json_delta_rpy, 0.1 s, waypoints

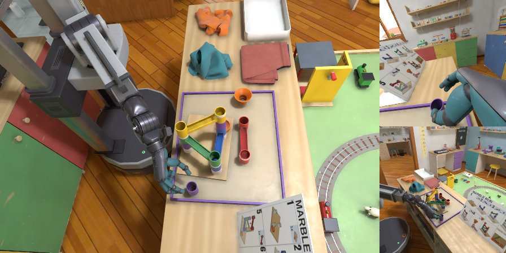R 468 -598 864, 71 -27 -65, -35 -94 0, 50, tips 15 15 122, 23 80 123, 6 80 123, -9 32 78, -18 32 70. Base. Camera 606 -832 1662, -13 48 -87, 99 3 -14

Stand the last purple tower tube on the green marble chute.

{"arm": {"position": {"x": -0.7, "y": -0.8, "z": -11.8}, "rotation": {"roll": 0.2, "pitch": -0.1, "yaw": 0.2}, "thumb": {"thumb_x": 0.0, "thumb_y": -0.6, "thumb_z": 0.0}, "index": {"index_x": 0.0, "index_y": 0.2, "index_z": 0.0}, "middle": {"middle_x": 0.0, "middle_y": 1.2, "middle_z": -0.3}, "ring": {"ring_x": -0.1, "ring_y": -0.2, "ring_z": -0.8}, "little": {"little_x": 0.4, "little_y": 0.3, "little_z": 0.8}}, "base": {"forward": 0.1, "left": 0.6, "turn_left": 0.0}}
